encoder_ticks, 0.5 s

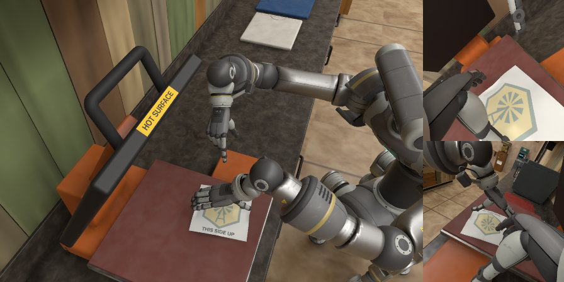R joints 131 41 -56 79 104 -86 4, 758 -148 202, -24 25 -94, 71 70 1, 61, tips 13 -11 103, 13 89 104, 5 37 63, -8 34 56, -18 33 50. L joints 133 15 -69 69 72 -76 18, 839 -24 131, -1 1 -100, -82 57 1, 81, tips 13 31 89, 18 -110 89, 3 -111 91, -11 -111 87, -25 -104 71. Torso joints 80. Camera 1052 384 892, -27 -61 -74, -92 40 1
3536,2520,1407,2952,3233,1070,2091,61,13,-11,103,13,89,104,5,37,63,-8,34,56,-18,33,50,3559,2219,1261,2836,2870,1187,2251,81,13,31,89,18,-110,89,3,-111,91,-11,-111,87,-25,-104,71,80

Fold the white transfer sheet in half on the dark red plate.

3535,2520,1407,2952,3233,1070,2090,61,13,-11,103,13,90,103,5,37,62,-9,33,56,-18,33,50,3526,2230,1248,2860,2850,1214,2263,81,13,31,89,18,-110,90,3,-111,90,-11,-111,87,-26,-105,70,80
